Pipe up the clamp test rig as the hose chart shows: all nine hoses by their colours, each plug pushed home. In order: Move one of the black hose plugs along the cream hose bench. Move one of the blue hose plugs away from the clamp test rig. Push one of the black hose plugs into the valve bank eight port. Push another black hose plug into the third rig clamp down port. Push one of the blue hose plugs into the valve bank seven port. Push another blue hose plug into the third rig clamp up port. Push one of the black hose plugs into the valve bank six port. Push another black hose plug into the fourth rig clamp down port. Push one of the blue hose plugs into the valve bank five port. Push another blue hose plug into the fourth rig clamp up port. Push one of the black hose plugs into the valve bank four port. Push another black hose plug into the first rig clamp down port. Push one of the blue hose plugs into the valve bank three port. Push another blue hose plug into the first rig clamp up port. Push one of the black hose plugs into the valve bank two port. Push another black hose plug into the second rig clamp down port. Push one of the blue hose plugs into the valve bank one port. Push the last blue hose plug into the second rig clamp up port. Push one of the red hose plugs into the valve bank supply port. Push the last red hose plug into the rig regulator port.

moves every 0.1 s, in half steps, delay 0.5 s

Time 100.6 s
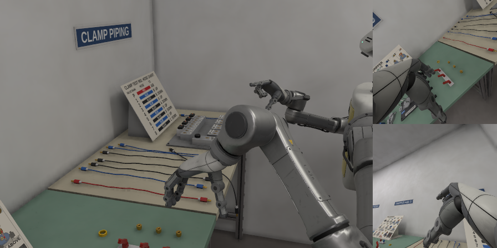C519 R574588578435527429453412510073t509490633i516612634m506547580r489543571e687640627 L506606417500600500589500455104t509510633i525388635m507387635r489387631e577612359

R485564411567476502500e352466489
R474562431567486502500e359456484
R465556449565494503500e366448479
R459544462562502503500e376442475
R455532475556508506500e390440473
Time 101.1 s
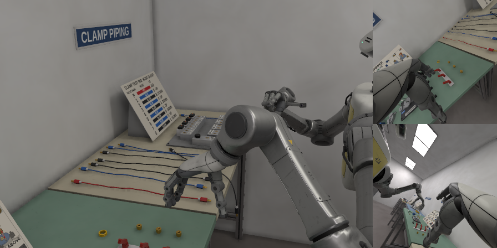C519 R576599538467561428471421446073t509490633i516612634m506547580r489543571e647642627 L506606417500600500589500455104t509510633i525388635m507387635r489387631e577612359

R453522484552514509500e401440469
R453512488547516512500e411440467
R456504491541518513500e423442469
R461496497535518512500e436450471
R465490498529516513500e446454471
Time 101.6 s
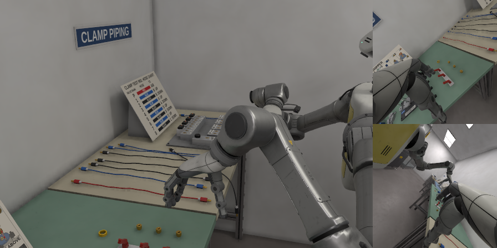C519 R567616524471591470477463410073t509490633i516612634m506547580r489543571e614629621 L506606417500600500589500455104t509510633i525388635m507387635r489387631e577612359

R471488497522514512500e455458473
R477488498518514511500e464464480
R486488498512510508500e475474482
R492490499507506507500e486486488
R498494500505504503500
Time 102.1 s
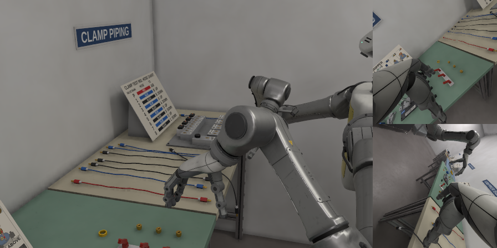C519 R554619524462592510465496407073t509490633i516612634m506547580r489543571e595616613 L506606417500600500589500455104t509510633i525388635m507387635r489387631e577612359

R502498502
hold
hold
hold
hold
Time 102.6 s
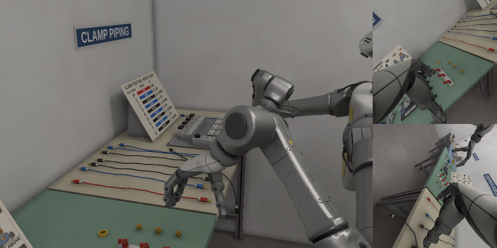C519 R549617524457587525456504410073t509490633i516612634m506547580r489543571e590610609 L506606417500600500589500455104t509510633i525388635m507387635r489387631e577612359

hold
R504496499
hold
R504498501
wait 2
R502508500t501505501i500497501e503522495
R502520500t501509501i500494501e507536491
R504528501t502511501i500491501e512550488
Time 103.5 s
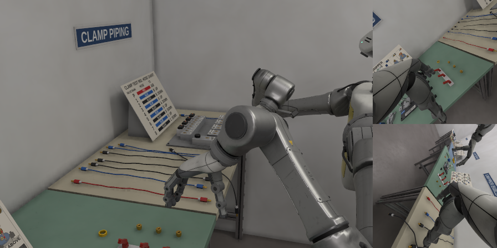C519 R549617524457586526456505411073t509490633i516612634m506547580r489543571e589609609 L506606417500600500589500455104t509510633i525388635m507387635r489387631e577612359

R504530501t502510500i500490500e515546491
R504534501t502510500i500490500e518538497
R502538500t502510500i500490500e519546493
R502542500t502510500i500490500e524562486
R502544500t502510500i500490500e527558489
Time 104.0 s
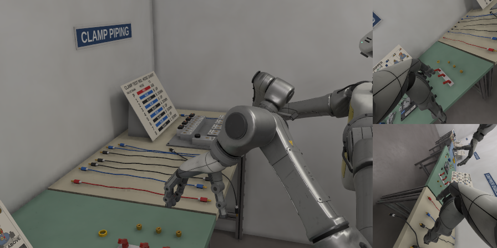C519 R549621524457586526456505411061t510498634i516605636m506547580r489543571e591616607 L506606417500600500589500455104t509510633i525388635m507387635r489387631e577612359

R502546502500500502500t502509500i500489500e530544499
R504548501t502509500i500489500e533550494
R504548501t501508500i500489500e538560485
R502548502t501507500i500489500e536554488
R502546502t501507500i499494500e534538498
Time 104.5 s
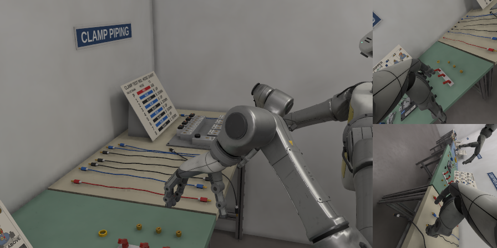C519 R549631524457587526456505411037t513514634i516589636m506547580r489543571e597629605 L506606417500600500589500455104t509510633i525388635m507387635r489387631e577612359

R502548502t500499500i500497500e531528503
R502548500t500504499i500493498m500500499r500500499
R502546500t500501500i500498500m500501500r499500500
R502542502t501504500r500500501
R504538501t499500500i500501500r500500501
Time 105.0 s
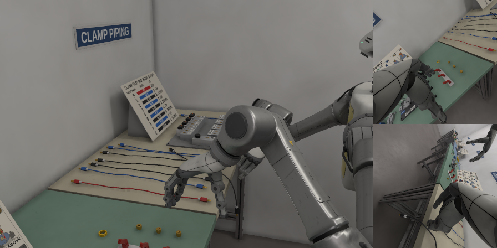C519 R549644524456586526456505410017t515526634i516573636m506547580r489543571e606641603 L506606417500600500589500455104t509510633i525388635m507387635r489387631e577612359

R502536502t500505499i500494498m500500499r500500499
R502534502t500502500i499500500m500500501r500500499
R502528502t500503500i500497500m500499500
R504524499t500506499i501494499m500500498r500500498e513506504
R502520500t500499500i500501500m500500501r500500501
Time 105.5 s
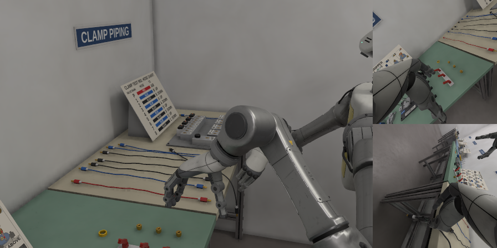C519 R549657524456586526456505411014t515529634i517571636m506547580r489543572e613648603 L506606417500600500589500455104t509510633i525388635m507387635r489387631e577612359

R502516502r500500501
R502508500t499496501m500500502
R502502500
hold
hold
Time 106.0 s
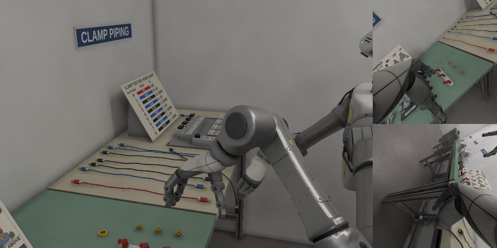C519 R549664524456586526456505410005t516534633i517565634m507547578r489543570e618651604 L506606417500600500589500455104t509510633i525388635m507387635r489387631e577612359

R506516501499502506500
R510534498498504513500e548540486
R514546498499508518500e576562471
R512550500499510520500e588568460
R501548506501508518500e580556460
R488538512500506514500e563540465
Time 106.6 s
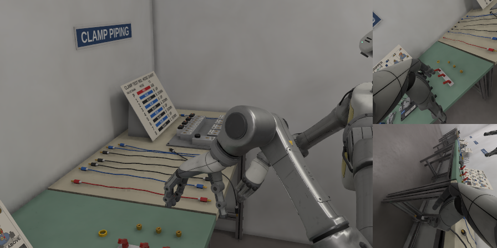C519 R549666524456586526456504411012t515530634i517570635m507547581r489543571e620652603 L506606417500600500589500455104t509510633i525388635m507387635r489387631e577612359

R480522516e534522474
R480508514e511510484
R487502508e501504492
R495498505
hold
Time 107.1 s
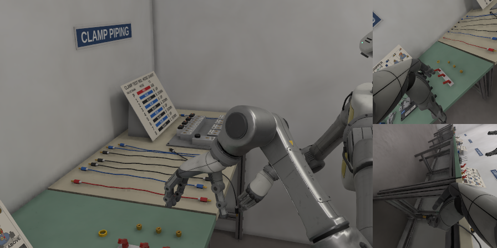C519 R550678525446579529450497414012t515530634i517570635m507547581r489543571e640667595 L506606417500600500589500455104t509510633i525388635m507387635r489387631e577612359

R502498502
hold
hold
R502498500502500500500t501502500i500499500
R502496502t501505500i500496500
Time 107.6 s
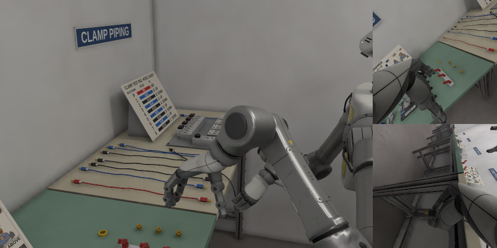C519 R546680527445578529449496414012t515530634i517570635m507547581r489543571e641668593 L506606417500600500589500455104t509510633i525388635m507387635r489387631e577612359

Rt501505500
Rt501505500i500496500
R502498500t501504500i501496500
Rt501504500i501496500
Rt501504500i501495500
Rt501507498i501493498m500500499
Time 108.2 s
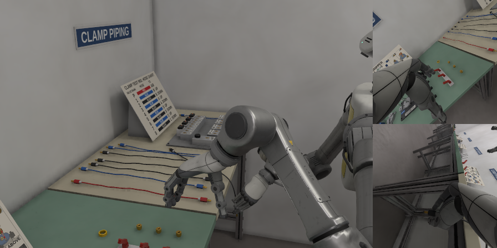C519 R546680527445578530449497414006t516534634i517567635m507547580r489543571e641668593 L506606417500600500589500455104t509510633i525388635m507387635r489387631e577612359

Rt502521492i503480491m500500497r500500497
Rt504533484i506469483m500500496
Rt504535482i506467481r500500497
Rt504535483i507466482m500500497r500500497
R502494502t504535483m500500497r500500497
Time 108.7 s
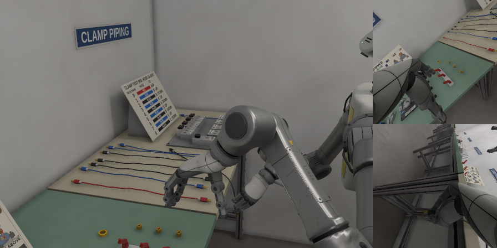C519 R546680527445578530449497414001t516538635i518563636m507547580r489543571e641668593 L506606417500600500589500455104t509510633i525388635m507387635r489387631e577612359

R500468502500498498500t504535483m500500497r500500497
R496438503499494494500t504535483m500500497r500501497e449478511
R494414503498492490500t504535483m500500497r500501497e427466515
R492398503496492489500t504535483m500500497r500501497e413456513
R491388506496492487500t504535483m500500497r500501497e406448510
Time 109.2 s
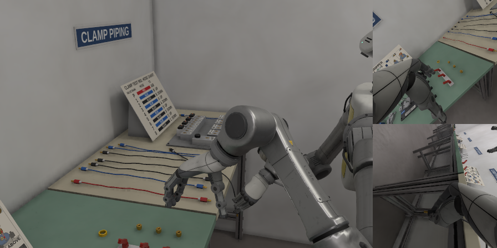C519 R546680527445578530449497414000t517540634i518562635m507547575r489544566e641668593 L506606417500600500589500455104t509510633i525388635m507387635r489387631e577612359

R490386510496492487500t504535483m500500497e404440509
R481388522498492490500t504535483m500501497r500501499
R473392533499492496500t504535483r500501499
R465400545500492500500t504535483
R459408556503492504500t504535483
